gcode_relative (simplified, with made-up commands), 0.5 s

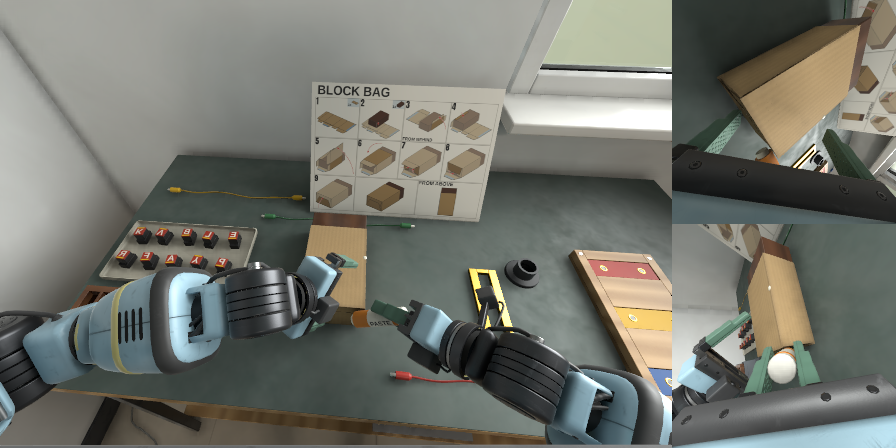R 396 -82 91, 60 61 -52, -6 -61 -79, 27. L 439 3 80, 48 -41 -77, 60 -49 63, 110. Base. Head 0 49. Camera 177 0 562, 66 0 -75, 0 -100 0

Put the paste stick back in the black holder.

T1 G91 G1 X-13.0 Y-31.5 Z14.2 A-1.0 B0.0 C0.0 S0.5
T2 G91 G1 X0.0 Y0.0 Z0.0 A0.0 B0.0 C0.0 S109.8
